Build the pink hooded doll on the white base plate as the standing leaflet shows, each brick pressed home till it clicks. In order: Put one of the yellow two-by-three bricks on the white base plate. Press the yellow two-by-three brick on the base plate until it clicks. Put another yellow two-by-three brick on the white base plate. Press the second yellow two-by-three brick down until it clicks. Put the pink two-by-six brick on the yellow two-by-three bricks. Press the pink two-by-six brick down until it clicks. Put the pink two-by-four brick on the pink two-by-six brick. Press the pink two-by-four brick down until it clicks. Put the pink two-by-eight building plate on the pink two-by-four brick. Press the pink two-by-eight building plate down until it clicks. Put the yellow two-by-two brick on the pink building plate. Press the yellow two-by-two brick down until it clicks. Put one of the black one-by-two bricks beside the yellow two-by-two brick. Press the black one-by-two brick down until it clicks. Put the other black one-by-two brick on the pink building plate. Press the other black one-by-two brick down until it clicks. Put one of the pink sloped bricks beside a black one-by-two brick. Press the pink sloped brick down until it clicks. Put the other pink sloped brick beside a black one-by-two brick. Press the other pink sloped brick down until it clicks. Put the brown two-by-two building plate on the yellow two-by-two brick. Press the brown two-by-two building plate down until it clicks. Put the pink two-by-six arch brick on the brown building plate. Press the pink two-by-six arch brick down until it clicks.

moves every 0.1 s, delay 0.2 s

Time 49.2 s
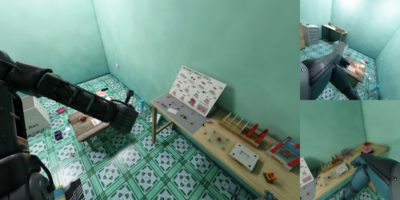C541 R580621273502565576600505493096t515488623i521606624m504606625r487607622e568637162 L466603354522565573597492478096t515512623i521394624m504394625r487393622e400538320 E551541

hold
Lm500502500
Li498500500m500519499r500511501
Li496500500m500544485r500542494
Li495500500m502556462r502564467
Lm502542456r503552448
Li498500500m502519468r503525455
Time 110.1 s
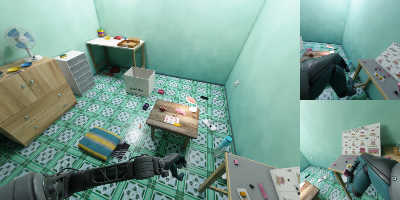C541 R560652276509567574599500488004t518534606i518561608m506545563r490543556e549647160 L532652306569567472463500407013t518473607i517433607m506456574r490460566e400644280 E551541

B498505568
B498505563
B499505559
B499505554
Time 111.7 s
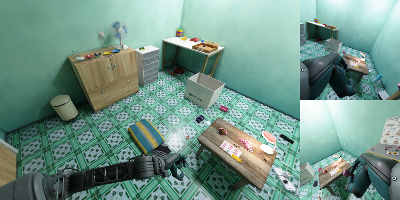C541 R565649267513567573598500482004t517534606i518561608m506545563r490543556e546644150 L538649299567567468457500410013t518473607i517433607m506456574r490460566e408641282 E551541

E477507
Rt501505498 E448516
E414526
E384534
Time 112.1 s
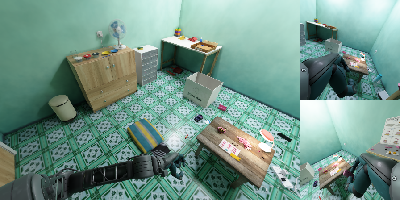C541 R564649268513567573599500483004t517534606i518561608m506545563r490543556e547644151 L538649299567567469458500409013t518473607i517433607m506456574r490460566e407641281 E548542

E364540
E356542
E361541
E379535
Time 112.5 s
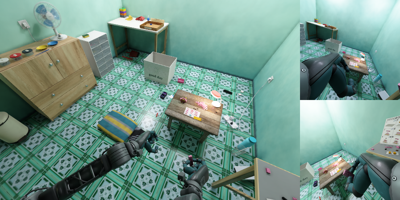C548 R545653292485567573598500520004t517534606i518561608m506545563r490543556e571648176 L509652311574567495494500400013t518473607i517433607m506456574r490460566e393645247 E519551

E407527
E443517
hold
hold
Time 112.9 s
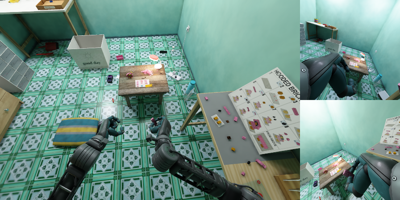C558 R504650310447567553571500571004t517534606i518561608m506545563r490543556e590646228 L464650306564567537550500414013t518473607i517433607m506456574r490460566e403642189 E491559

hold
hold
hold
hold
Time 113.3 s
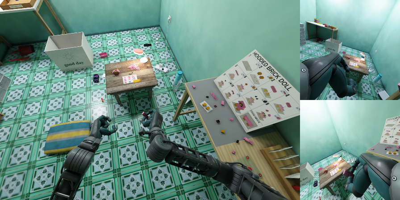C560 R493648310440567544559500581004t517534606i518561608m506545563r490543556e590643242 L454648300558567546563500422013t518473607i517433607m506456574r490460566e411640175 E487560

R507500502499501499500
R516501505497501498500
R527501509495502496500
R535502512494503494500e519492504
R542503515492504493500e524489506
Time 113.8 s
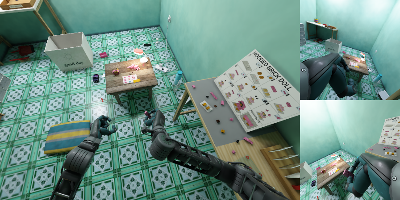C560 R500648312443570542561501580004t517534606i518561608m506545563r490543556e594642242 L454648300558567546563500422013t518473607i517433607m506456574r490460566e411640175 E487560

R548504517491504493500e526487505
R550506517491504492500e526486503
R550508516491505491500e525485503
R550509517491505492500
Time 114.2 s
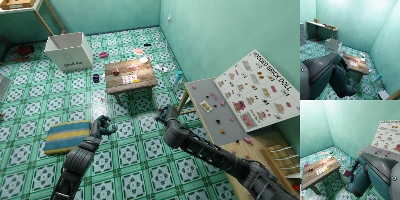C560 R520650319453581536565504576004t517534606i518561608m506545563r490543556e605636244 L454647300558567546563500422013t518473607i517433607m506456574r490460566e411640175 E487560

R550510517491505492500
R550511517492505491500
R549512517492505491500e518485504
R548513517492505492500e517485505
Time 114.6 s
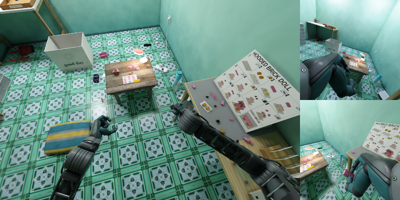C560 R542655326467590528571505570004t517534606i518561608m506545563r490543556e614630244 L454648300558567546563500422013t518473607i517433607m506456574r490460566e411640175 E487560

R548513517492505492500e514486504
R548515517492505491500e511488503
R548516517493505491500e509489504
R547517516493505492500e508491505
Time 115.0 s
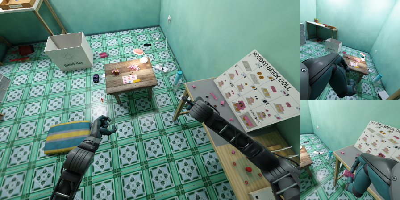C560 R564662333480596518577504564004t517534606i518561608m506545563r490543556e621624246 L453647300558567546563500422013t518473607i517433607m506456574r490460566e411639175 E487560

R548518516493505491500e505492506
R547520516493505491500e502494507
R544522515494505492500e499496507
R538523513495505493500e497499507
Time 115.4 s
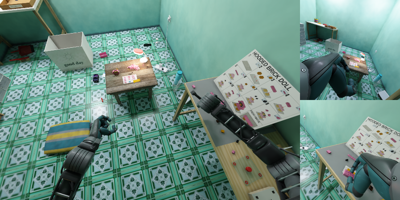C560 R581672343494599509583500556004t517534606i518561608m506545563r490543556e617623250 L449650305559567545561500421013t518473607i517433607m506456574r490460566e404642181 E487560

R529524510496504494500
R516522506498502496500
R506518502
R501510500
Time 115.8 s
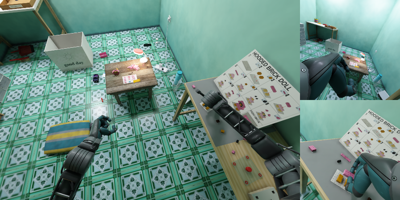C560 R598680345503600502584496553004t517534606i518561608m506545563r490543556e621621251 L454648300558567546563500422013t518473607i517433607m506456574r490460566e411640175 E487560

hold
R500500500
hold
hold
R498501500
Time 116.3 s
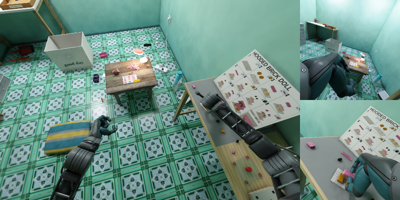C560 R598683345503600503584496553004t517534606i518561608m506545563r490543556e621622251 L454648300558567546563500422013t518473607i517433607m506456574r490460566e411640175 E487560

R496501501499500500500
R495501501499501501500
R495501500
R496502500
R496503500
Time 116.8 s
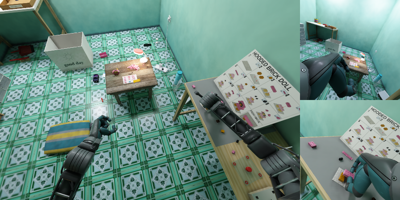C560 R597683345502600502585497553004t517534606i518561608m506545563r490543556e619623251 L453647300558567546563500422013t518473607i517433607m506456574r490460566e411640175 E487560

R498503500
R501503500
R502503500499501500500
R502502500
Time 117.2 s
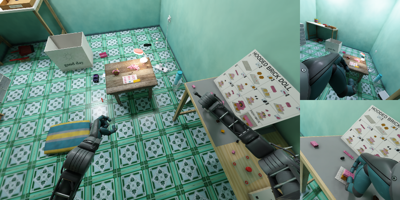C560 R596684345502600502585497553004t517534606i518561608m506545563r490543556e618623251 L453648300558567546563500422013t518473607i517433607m506456574r490460566e411640175 E487560

R501501500
R502501500
R501502500
hold
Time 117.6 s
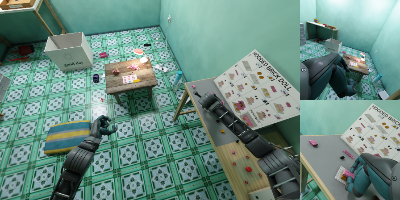C560 R596685345502600501585498552004t517534606i518561608m506545563r490543556e618623252 L453648300558567546563500422013t518473607i517433607m506456574r490460566e411640175 E487560

R500501500
R500501500
hold
hold
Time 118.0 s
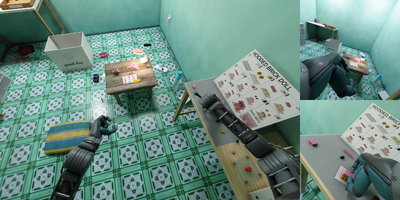C560 R597686345502600501585498552004t517534606i518561608m506545563r490543556e618624252 L453648300558567546563500422013t518473607i517433607m506456574r490460566e411640175 E487560

R500499499
hold
R500499500
R500499501500501500500
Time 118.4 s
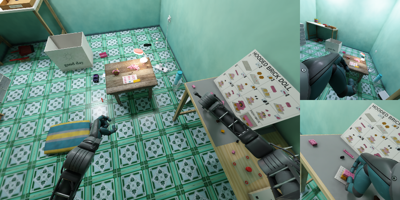C560 R597685345502600501585498552004t517534606i518561608m506545563r490543556e618624251 L453648300558567546563500422013t518473607i517433607m506456574r490460566e411640175 E487560

R500500501
R501501500t502505498
hold
R501501500
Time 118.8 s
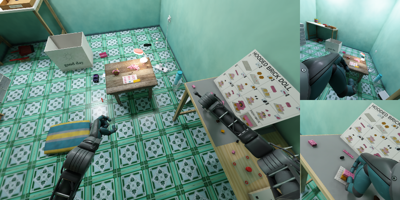C560 R597686345502600501586498551004t518534606i518561608m506545563r490543556e618624252 L453648300558567546563500422013t518473607i517433607m506456574r490460566e411640175 E487560

R500501500
hold
R500502499
hold
hold
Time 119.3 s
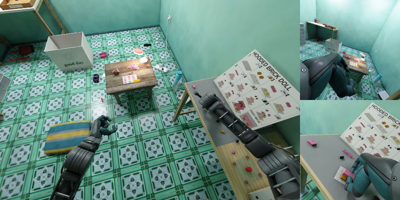C560 R597686345502600501586498551004t519534606i518561608m506545563r490543556e618624251 L454648300558567546563500422013t518473607i517433607m506456574r490460566e411640175 E487560

R500500500
R500498500
R500498500499495501500
R500499500498492502500
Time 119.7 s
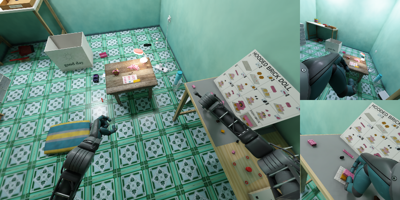C560 R597686345502600501586498551004t519534606i518560608m506545563r490543556e618624252 L453648300558567546563500422013t518473607i517433607m506456574r490460566e411640175 E487560

R500500500499494501500
R500501501
hold
R500501500
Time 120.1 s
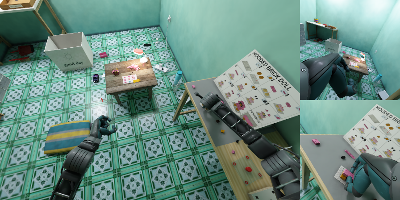C560 R597685345501600500581500558004t519534606i518560608m506545563r490543556e620622251 L453648300558567546563500422013t518473607i517433607m506456574r490460566e411640175 E487560

R501501500
hold
R500501499
Rt499506498i501493496
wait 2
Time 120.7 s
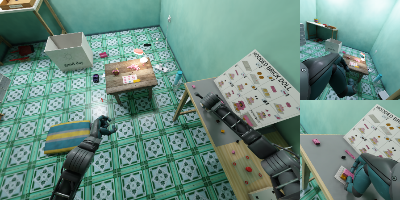C560 R597686345501600500581500558004t519534606i518560608m506545563r490543556e620622251 L454648300558567546563500422013t518473607i517433607m506456574r490460566e411640175 E487560

R500500500
hold
R500499500500499500500
hold
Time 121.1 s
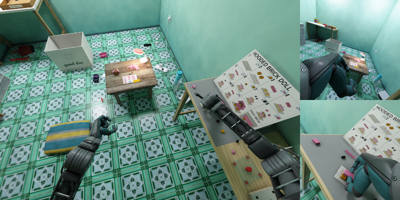C560 R597686345501600500581500558004t518534606i518560608m506545563r490543556e620622251 L454648300558567546563500422013t518473607i517433607m506456574r490460566e411640175 E487560

R501500500
R500501500
R500502499
R500503498
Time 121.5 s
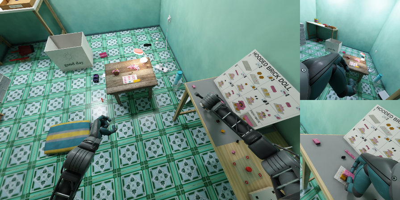C560 R597686345501600500581500559004t518534606i518560608m506545563r490543556e620622250 L454648300558567546563500422013t518473607i517433607m506456574r490460566e411640175 E487560

R500502499
R500501500t500504498i501495497
R500500500t500501499i500498499
Rt500499500i500501500
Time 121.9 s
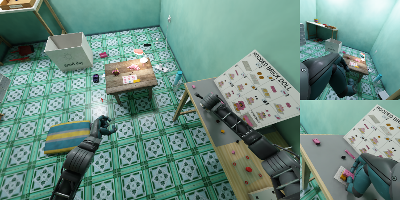C560 R597686345501600500581500559004t518534606i518560608m506545563r490543556e620622250 L453648300558567546563500422013t518473607i517433607m506456574r490460566e411640175 E487560

Rt500497500i499503500
Rt500496501i500504500
Rt500497500
Rm500499504r500498503
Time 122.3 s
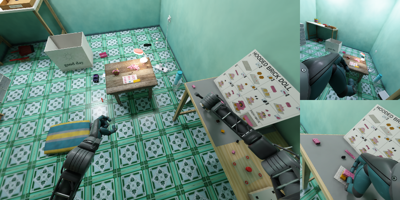C560 R597686345501600500581500559007t518532606i518562608m506545563r490543556e620622250 L453648300558567546563500422013t518473607i517433607m506456574r490460566e411640175 E487560

Rm500498507r500499505
Rm500498507r500499505
Rm500500506r500499506
Rm500501505
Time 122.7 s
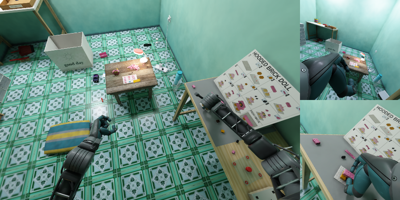C560 R597686345501600500581500559009t518529606i518565608m506543568r490542559e620622250 L454648300558567546563500422013t518473607i517433607m506456574r490460566e411640175 E487560

R500497500r500499504
R499494500t500505500i500495500
R499492500500501500500m500500501r500499502
R499492500500503501500i500495500
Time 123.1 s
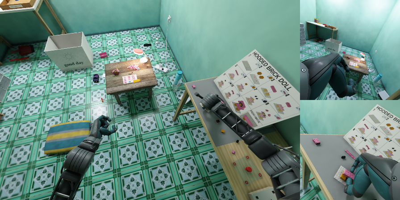C560 R597685345501600500581500559010t518529606i518565608m506544573r490541565e620622250 L453648300558567546563500422013t518473607i517433607m506456574r490460566e411640175 E487560

R500495500500504501500i501496500
R500499500500504501500
R500501500t500501500i500498500
R500503500500501500500
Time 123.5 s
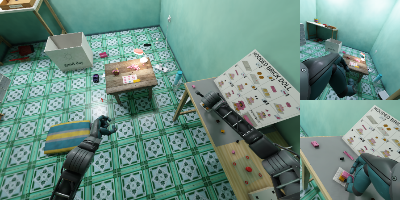C560 R597682345500600500583501555002t518534606i519559608m506544574r490540566e620622251 L454648300558567546563500422013t518473607i517433607m506456574r490460566e411640175 E487560

R500506499t500500499i500497499r500500499
R499509498t500502500i500499500
R498510497t500501500i500498500
R497512495t500504499i500497500m500500497r500501498e500501499
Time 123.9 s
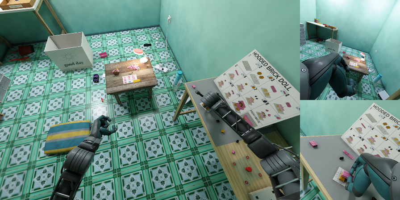C560 R597684345499600500584500554000t518535606i519556606m506544574r490540566e619623251 L454647300558567546563500422013t518473607i517433607m506456574r490460566e411640175 E487560

R497515494t501506497i501496499r500500497
R497518492m500500497r500500497
R497521491m500500497r500500497
R497523490m500500497r500500497
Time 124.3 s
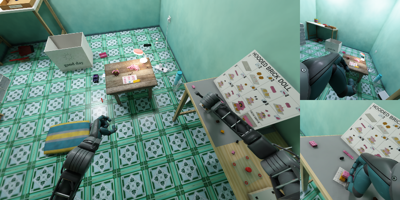C560 R597685345499600501584500554000t517536604i520553603m506544571r490540563e620623250 L454648300558567547563500422013t518473607i517433607m506456574r490460566e411640175 E487560

R497526489
R497528489i499498503m500500497r500501497
R497529489
hold
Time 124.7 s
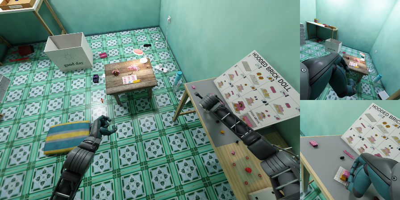C560 R596685344500600503584499554000t517537602i520554601m506544568r490540560e619623249 L454648300558567547563500422013t518473607i517433607m506456574r490460566e411640174 E487560

R497528488t502504502m500500497r500501498
hold
R498527489
R498522490i500497505m500501498r500501499
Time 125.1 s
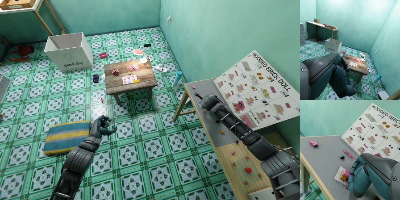C560 R596685344500600503584498554000t517537602i520554601m506544564r490542557e619623249 L454648300558567547563500422013t518473607i517433607m506456574r490460566e411640174 E487560

R499516492
R499511494
R499506496
R499501498
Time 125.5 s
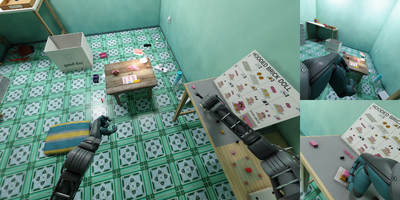C560 R597684344500600502584499554000t517537604i520553603m506545563r490543556e620623250 L454648300558567547563500422013t518473607i517433607m506456574r490460566e411640174 E487560

R500496500t501504498i500498501
R500494500t500502499i499501501m500500503r500499502
R500493501t500496501i499507502m500499506r500498506
R501494501t499490501i497515503m500499510r500499507
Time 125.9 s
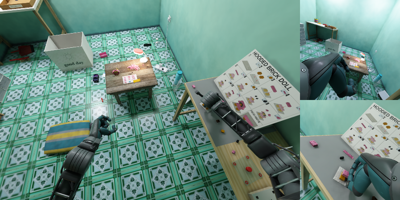C560 R593685347499600500586501552000t518539604i520552605m506545563r490543556e614624253 L449649305559567545561500421013t518473607i517433607m506456574r490460566e404642182 E487560

R501495500t500488502i498514502r500499506
R500496500t500490502m500500505r500499505
R500497500t500495501m500500503
R500496500
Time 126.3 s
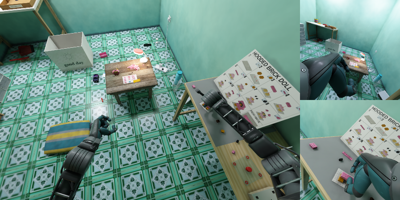C560 R593682347499600500586501552012t517528606i517567608m506544573r490541564e614624253 L449649305559567545561500421013t518473607i517433607m506456574r490460566e404642181 E487560

R500496500
hold
hold
hold
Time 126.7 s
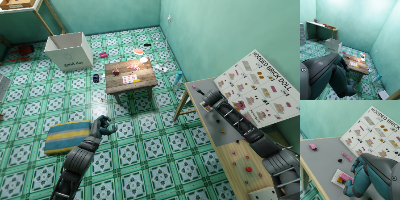C560 R593681347499600500586501552014t517526606i517568608m507544575r490540566e615624253 L449650305559567545561500421013t518473607i517433607m506456574r490460566e404642181 E487560

R500503500500499500500
R500506499500498500500
R500508499500498500500
R500509500500498500500
R500509500
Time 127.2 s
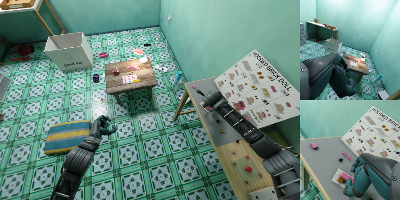C560 R593683347499600500584501554014t517526606i517568608m507544575r490540566e615624252 L449650305559567545561500421013t518473607i517433607m506456574r490460566e404642181 E487560

R500509500e501499500
R500508500
R501505500
R500503500
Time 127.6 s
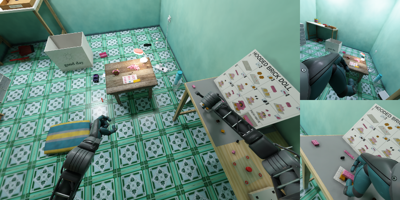C560 R593687347499600500584501554014t517526606i517568608m507544575r490540566e615624252 L449650305559567545561500421013t518473607i517433607m506456574r490460566e404642181 E487560

hold
hold
Rt500505500i501495500
hold
Ri500495500
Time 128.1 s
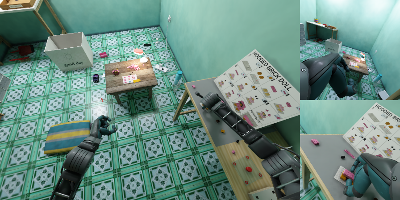C560 R593687347499600500584501554014t517526606i517568608m507544575r490540566e614624252 L449650305559567545561500421013t518473607i517433607m506456574r490460566e404642181 E487560

Ri500495500
Rt500501500i500495500
Rt500501500i501495500
Ri500499500
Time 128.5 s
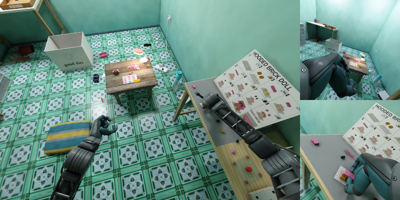C560 R593687347499600500584501554006t517531606i518561608m507544575r490540566e614624252 L449650305559567545561500421013t518473607i517433607m506456574r490460566e404642181 E487560

Rt500501499i500498499m500500499r500500499
Rt501504498i501496497m500500497r500500497
Rt501506497i501494496
Rm500500497r500500497
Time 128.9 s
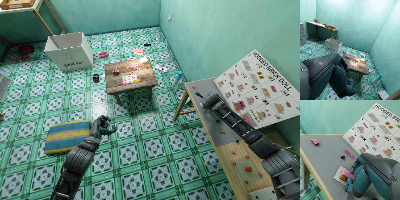C560 R593687347499600500584501554005t517532606i518560608m507544574r490540566e614624252 L449650305559567545561500421013t518473607i517433607m506456574r490460566e404642181 E487560

Rt500506498i501492497m500500497r500500497
Rm500500497
Rt500506497m500500497r500500497
Rm500500497r500500497
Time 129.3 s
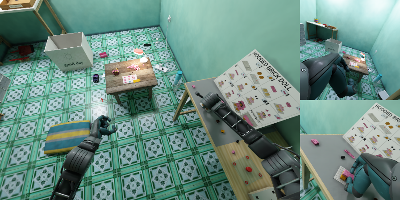C560 R593687347499600500584501554004t518533606i518559608m507544570r490540562e614624252 L449650305559567545561500421013t518473607i517433607m506456574r490460566e404642181 E487560

hold
Rm500500497r500501497
hold
Rm500500497
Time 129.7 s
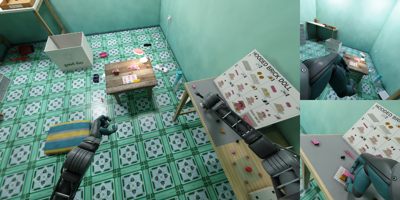C560 R593687347499600500584501554004t518533606i518559609m507544567r490540558e614624252 L449650305559567545561500421013t518473607i517433607m506456574r490460566e404642181 E487560

Rm500501498r500501499
R499499500
R499497500
R500495500
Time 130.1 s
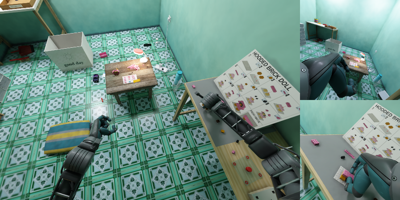C560 R593687347499600500584501554004t518533606i518559609m507544563r490542556e614624252 L449650305559567545561500421013t518473607i517433607m506456574r490460566e404642181 E487560

R501495500
R500495500
R499496500
R500497500
